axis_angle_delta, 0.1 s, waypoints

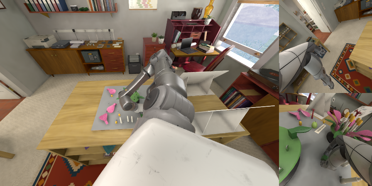R 260 -479 33, 11 -17 -98, -84 -54 0, 12, tips 15 30 134, 16 70 135, 7 47 80, -11 44 71. L 588 191 483, 0 0 -100, -100 0 0, 104, tips 9 10 133, 25 -112 135, 6 -113 135, -11 -113 131. Base. Head -65 45. Camera 90 -75 697, 30 -64 -71, -90 -43 0

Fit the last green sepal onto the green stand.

right position: 0.0 -0.1 0.0; rotation: -0.35 -0.82 0.45 0.1; gripper: 0.5; thumb: 0.0 0.3 0.0; index: 0.1 -0.6 0.0; middle: 0.0 0.1 0.0; ring: 0.0 0.0 -0.1
left position: 0.0 0.1 0.0; rotation: -0.59 -0.81 0.02 0.1
base: 0.0 0.0 0.0
head: 0.2 0.0
